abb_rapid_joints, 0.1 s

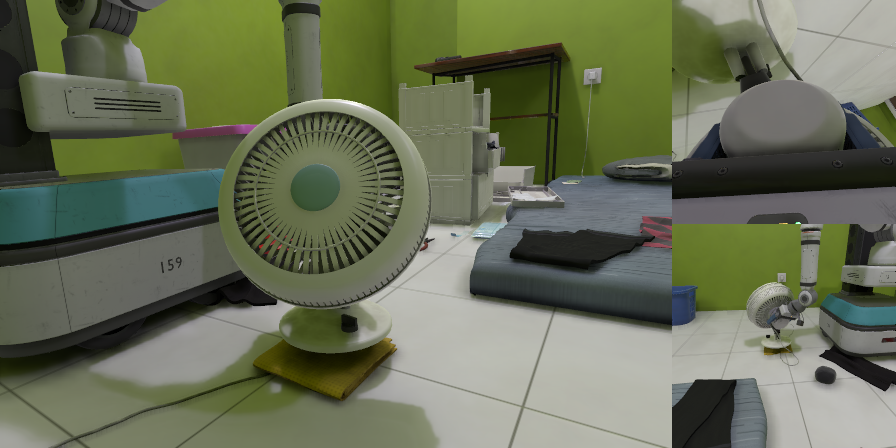R joints 74 72 108 54 -49 26, 75 -544 172, -46 -60 -65, 54 -78 32, 87. Torso joints 33. Camera -417 -866 309, 81 55 -19, 55 -83 -5
MoveAbsJ [73.9,72.4,108.1,53.7,-49.5,25.9], vmax, fine, tool0;
g_MoveTo 87.1;
Set_torso [33.3];

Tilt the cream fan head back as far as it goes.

MoveAbsJ [71.8,73.1,103.7,67.8,-49.6,21.1], vmax, fine, tool0;
g_MoveTo 77.7;
